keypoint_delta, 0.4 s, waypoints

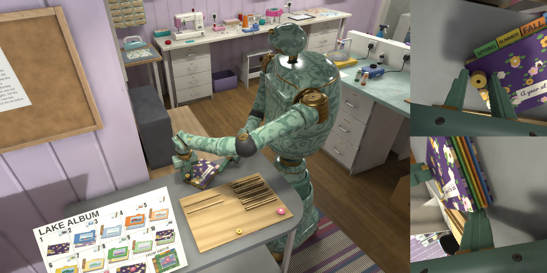R 19 915 971, -62 54 -56, 40 84 37, 0. L -143 890 920, 0 100 0, 95 0 31, 29. Base. Camera 936, -4 59 81, 100 7 0

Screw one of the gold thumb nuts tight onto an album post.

R500500500 L500500500472501491527500509 B500500500
